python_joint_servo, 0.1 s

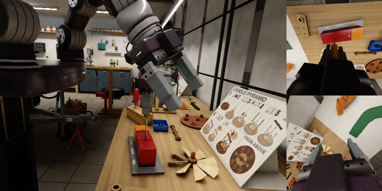R joints 15 -17 65 94 69 0 -39, 474 -302 322, 60 -16 -78, -60 -74 -31, 84. L joints -32 32 31 85 1 32 -161, 413 -34 199, 0 -1 -100, 21 98 -1, 27. Torso joints 873. Base. Camera 388 -634 386, 1 98 -22, 100 0 5
right.servo_j([0.264, -0.300, 1.139, 1.632, 1.206, -0.002, -0.687])
right.gripper.move(0.084)
left.servo_j([-0.559, 0.553, 0.542, 1.481, 0.013, 0.557, -2.807])
left.gripper.move(0.027)
torso.move(0.873)
base.move(0.000, 0.000, 0.000)

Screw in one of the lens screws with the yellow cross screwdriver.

right.servo_j([0.264, -0.302, 1.140, 1.632, 1.206, -0.002, -0.687])
left.servo_j([-0.561, 0.540, 0.543, 1.491, 0.005, 0.553, -2.842])
left.gripper.move(0.000)
